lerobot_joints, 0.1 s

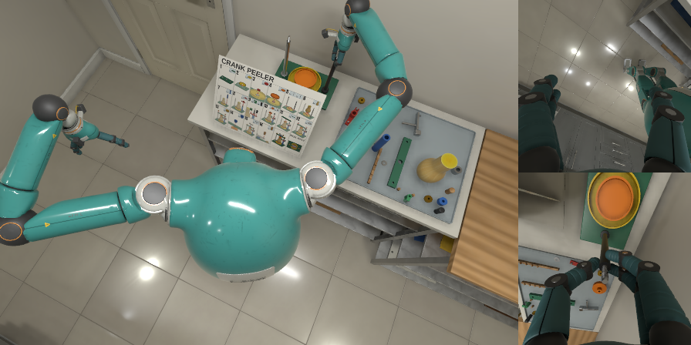R joints 107 76 -89 70 -72 94 -151, 530 -412 226, 0 0 -100, 97 -23 0, 7, tips 0 -14 145, 12 9 147, -12 9 147. L joints 106 127 -71 127 -60 104 -63, 232 430 278, 0 0 -100, 0 -100 0, 126, tips 0 75 145, 12 -74 147, -12 -74 147. Torso joints 477. Base. Camera -175 -42 1131, 30 -3 -95, -10 -100 0
{"right_j1.pos": 106.8, "right_j2.pos": 75.9, "right_j3.pos": -89.1, "right_j4.pos": 70.1, "right_j5.pos": -72.1, "right_j6.pos": 93.8, "right_j7.pos": -150.8, "right_grip.pos": 5, "right_thumb_x.pos": 0.0, "right_thumb_y.pos": -14.4, "right_thumb_z.pos": 145.4, "right_index_x.pos": 11.5, "right_index_y.pos": 9.3, "right_index_z.pos": 146.5, "right_middle_x.pos": -11.5, "right_middle_y.pos": 9.5, "right_middle_z.pos": 146.5, "left_j1.pos": 105.7, "left_j2.pos": 127.0, "left_j3.pos": -71.2, "left_j4.pos": 127.1, "left_j5.pos": -60.0, "left_j6.pos": 103.9, "left_j7.pos": -62.8, "left_grip.pos": 100, "left_thumb_x.pos": 0.0, "left_thumb_y.pos": 75.1, "left_thumb_z.pos": 145.4, "left_index_x.pos": 11.5, "left_index_y.pos": -74.0, "left_index_z.pos": 146.6, "left_middle_x.pos": -11.5, "left_middle_y.pos": -74.0, "left_middle_z.pos": 146.6, "t1.pos": 476.9, "forward.pos": 0.0, "left.pos": 0.0, "turn_left.pos": 0.0}

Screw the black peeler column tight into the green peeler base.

{"right_j1.pos": 106.8, "right_j2.pos": 75.9, "right_j3.pos": -89.2, "right_j4.pos": 70.0, "right_j5.pos": -72.1, "right_j6.pos": 93.8, "right_j7.pos": -150.1, "right_grip.pos": 0, "right_thumb_x.pos": 0.0, "right_thumb_y.pos": 1.8, "right_thumb_z.pos": 138.7, "right_index_x.pos": 11.5, "right_index_y.pos": -0.6, "right_index_z.pos": 141.8, "right_middle_x.pos": -11.5, "right_middle_y.pos": -0.4, "right_middle_z.pos": 141.8, "left_j1.pos": 105.7, "left_j2.pos": 126.9, "left_j3.pos": -71.2, "left_j4.pos": 127.0, "left_j5.pos": -60.0, "left_j6.pos": 103.9, "left_j7.pos": -62.8, "left_grip.pos": 100, "left_thumb_x.pos": 0.0, "left_thumb_y.pos": 75.1, "left_thumb_z.pos": 145.4, "left_index_x.pos": 11.5, "left_index_y.pos": -74.0, "left_index_z.pos": 146.6, "left_middle_x.pos": -11.5, "left_middle_y.pos": -74.0, "left_middle_z.pos": 146.6, "t1.pos": 476.9, "forward.pos": 0.0, "left.pos": 0.1, "turn_left.pos": 0.0}
